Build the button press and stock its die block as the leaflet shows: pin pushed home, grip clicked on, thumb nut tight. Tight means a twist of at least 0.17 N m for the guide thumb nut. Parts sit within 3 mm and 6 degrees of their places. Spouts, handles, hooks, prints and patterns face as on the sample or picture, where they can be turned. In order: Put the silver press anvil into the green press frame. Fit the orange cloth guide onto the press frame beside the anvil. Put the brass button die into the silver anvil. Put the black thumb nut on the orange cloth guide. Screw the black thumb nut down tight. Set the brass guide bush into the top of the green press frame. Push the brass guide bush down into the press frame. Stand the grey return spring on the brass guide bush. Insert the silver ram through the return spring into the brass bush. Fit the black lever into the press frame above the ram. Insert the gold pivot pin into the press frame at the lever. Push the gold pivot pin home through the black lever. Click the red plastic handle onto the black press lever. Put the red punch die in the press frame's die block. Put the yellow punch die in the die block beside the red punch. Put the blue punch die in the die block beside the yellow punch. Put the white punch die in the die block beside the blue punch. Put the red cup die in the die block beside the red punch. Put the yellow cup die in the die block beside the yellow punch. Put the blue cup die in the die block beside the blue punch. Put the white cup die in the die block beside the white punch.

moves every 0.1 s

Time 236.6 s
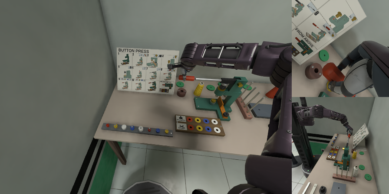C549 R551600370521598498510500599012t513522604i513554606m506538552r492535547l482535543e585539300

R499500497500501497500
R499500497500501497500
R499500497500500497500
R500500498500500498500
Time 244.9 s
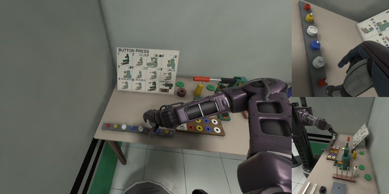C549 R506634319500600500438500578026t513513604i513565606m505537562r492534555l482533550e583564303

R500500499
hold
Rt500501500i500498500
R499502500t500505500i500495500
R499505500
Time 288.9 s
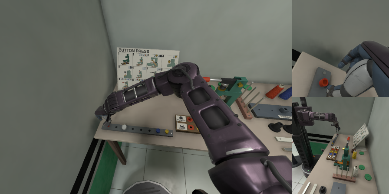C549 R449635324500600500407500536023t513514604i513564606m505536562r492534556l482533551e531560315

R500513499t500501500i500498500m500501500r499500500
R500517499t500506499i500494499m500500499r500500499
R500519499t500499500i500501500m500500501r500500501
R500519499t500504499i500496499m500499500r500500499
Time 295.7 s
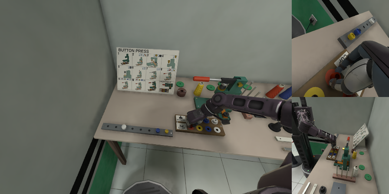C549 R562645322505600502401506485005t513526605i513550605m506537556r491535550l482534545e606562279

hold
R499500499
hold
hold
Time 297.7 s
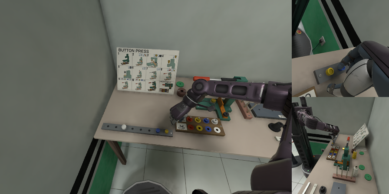C549 R537628318501600501414502449020t512517605i513562605m506536562r492534555l482533550e599557290

R470496492499486501500
R477505494499490501500
R485512496499494501500
R492516497500497501500
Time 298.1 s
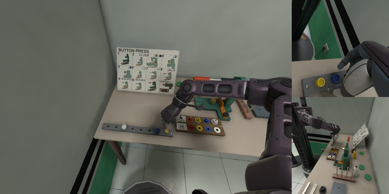C549 R529631316500600500422500438020t512517605i513562605m506536562r492534555l482533550e593558296

R497515498e495506504
R498511498e495503504
R499506499500500500500
hold
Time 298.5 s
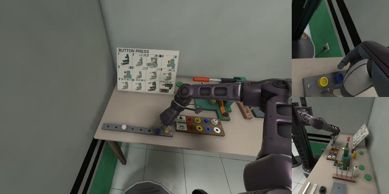C549 R528635316500600500422500437020t512517605i513562605m506536562r492534555l482533550e591560298

hold
hold
hold
R499503499
R499507499
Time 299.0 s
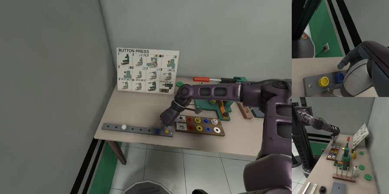C549 R529636316500600500422500437020t512517605i513562605m506536562r492534555l482533550e591561298

R499513499
R499517500
R499519500
R499518499
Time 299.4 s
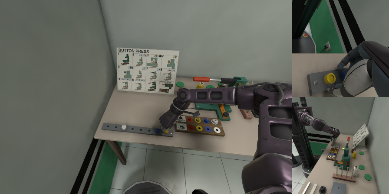C549 R528643316500600499422499437020t512517605i513562605m506536562r492534555l482533550e589564298

R499514499
R499509499
hold
hold
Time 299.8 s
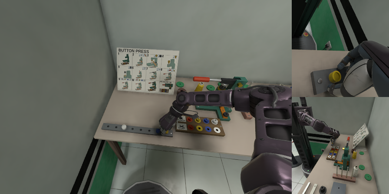C549 R528646316500600500422500437020t512517605i513562605m506536562r492534555l482533550e588567299

hold
Rt500505500i500495500
hold
Rt500505500i500495500
Rt500505500i500495500
Rt500504500i500495500
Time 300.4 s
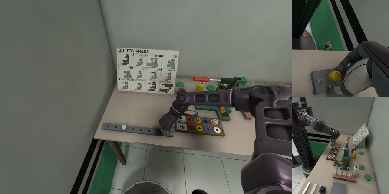C549 R528646316500600500422500437012t513522605i513556606m506536562r492534555l482533550e588567299

Rt500504500i500494500
Rt500505500i501494500
Rt500503499i500496499
Rt500508497i501493497m500500498r500500498l500500499
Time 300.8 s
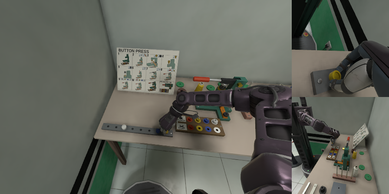C549 R528646316500600500422500437008t513524605i513553606m506536562r492534555l482533550e588567299

Rt501511496i502490496m500500497l500500498
R499499500r500500497
R499497500t501511497i501490497m500500497l501500498
R500493499t501507498i501493498m500500497r500500498l501500498
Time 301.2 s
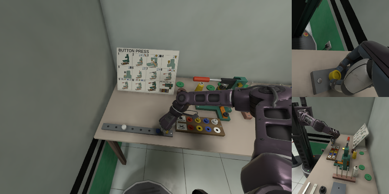C549 R528646316500600500422500437007t513525604i513552605m506537559r492534553l482533548e588567299

R502489499t501504499i501495499r500500498
R507487500500501500500i501495499m500500498l500500498
R514487501500502500500r500501499l500501499e511491492
R524488503500504500500r500501499e516490487
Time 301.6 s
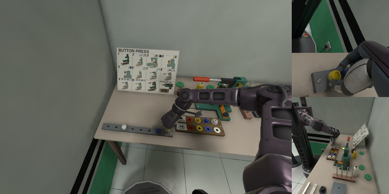C549 R531641316500600500421499438007t513525604i513552606m506537557r492534551l482533546e591564297

R535489505500506500500e520492482
R542491506499509499500
R547492507499511499500
R549493506500511499500
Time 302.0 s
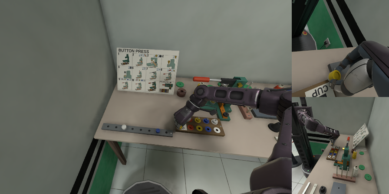C549 R548638319500600499415499448007t513525604i513552606m506537556r492534550l482534545e600561288

R550494505500510499500
R547498504500508499500
R541503503500505500500t500506499
R531507502500503500500e504500494
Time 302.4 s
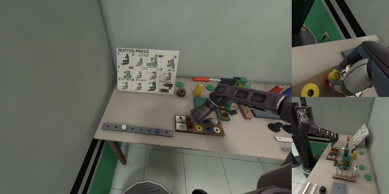C549 R567637321500600499409500458008t513525604i513552606m506537556r492534550l482534545e606562280

R521509501
R512509500500501499500t501505499
R505509499
R500506500
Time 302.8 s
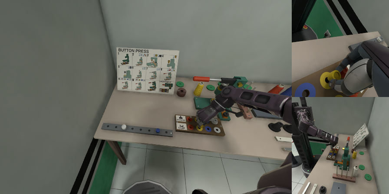C549 R573640321500600499409500460007t513525604i513552606m506537556r492534550l482534545e606562280

hold
hold
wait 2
R499500499
R499500499501500499500
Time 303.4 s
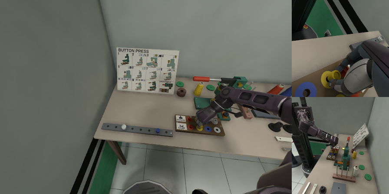C549 R573641321500600499409500460007t513525604i513552606m506537556r492534550l482534545e606562280

hold
R499500499501500499500
R499502499
R500504499
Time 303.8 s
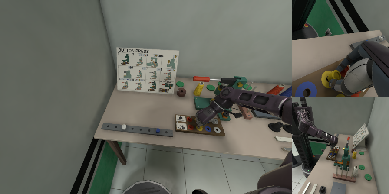C549 R573641321501600500409501460007t513525604i513552606m506537556r492534550l482534545e606562280

R500505500
R499506500
R499506500
R499505499
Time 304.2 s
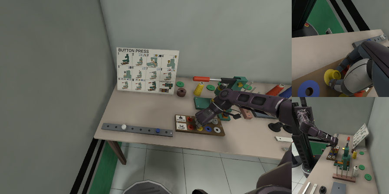C549 R573644321501600500409501459007t513525604i513552606m506537556r492534550l482534545e605563281

R499503499
hold
hold
Ri500496499
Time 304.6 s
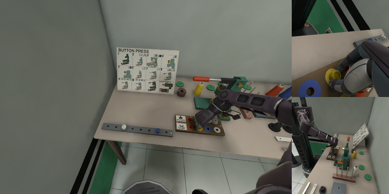C549 R573645321501600500409501460007t513525604i513552606m506537556r492534550l482534545e605564281

R499499500t500502500i500498500
R499498500t500499500i500501500
Rt500497500i500503500
R499496499t500495500i500505500
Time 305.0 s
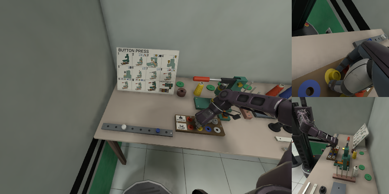C549 R573645321501600500409501460010t513523605i513554606m506537556r492534550l482534545e605564281

R499494499t500491500i500510500m500500502r500500502l500500501
R496489499t500493500i500508500m500501503l500499502
R491485500501499500500t500496500m500500505l500499503
R482481500500497500500r500500502l500499502
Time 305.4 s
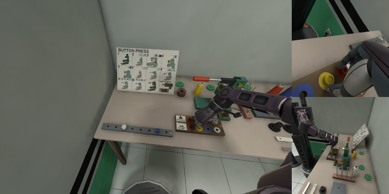C549 R571640322501600501409502459022t513516605i513563606m506537560r492534552l482533548e606562280

R472481501500496500500l500499502
R461483500500494500500r500500502l500500501e492493513
R453485499500493501500r500500502l500500501e489492517
R450487496499492501500m499500501l500500501
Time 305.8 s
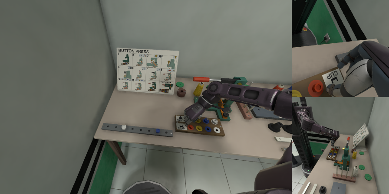C549 R555633321501600501413501451022t513515605i513563606m506537562r492534555l482533549e603559284

R449488494499492501500
R448488493500492501500
R447488493500492501500
R449489494500493500500
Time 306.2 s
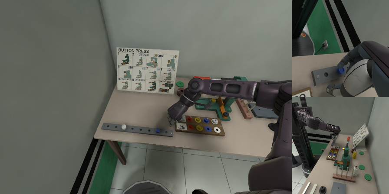C549 R534629319500600500419500441022t513515605i513563606m505537562r492534555l482533550e596558293

R451491495500495500500
R459498495500496501500
R468506496e480499516
R480513498
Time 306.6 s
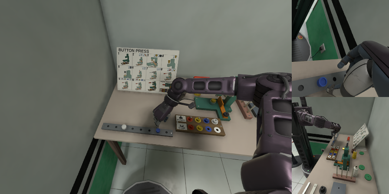C549 R519629317500600500422500438022t513515605i513563606m505537562r492534555l482533550e587558301

R488516499500500500500
R495515499
R498511498
R500506499
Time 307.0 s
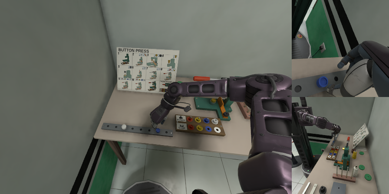C549 R517634317500600500422500437022t513515605i513563606m505537562r492534555l482533550e583560303

R500502499
hold
hold
R499503499
R499507499
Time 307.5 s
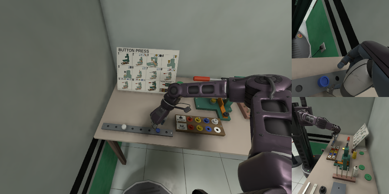C549 R517635317500600500422500437022t513515605i513563606m505537562r492534555l482533550e583561303

R499513499
R499517499
R499519499
R499518499e496508501
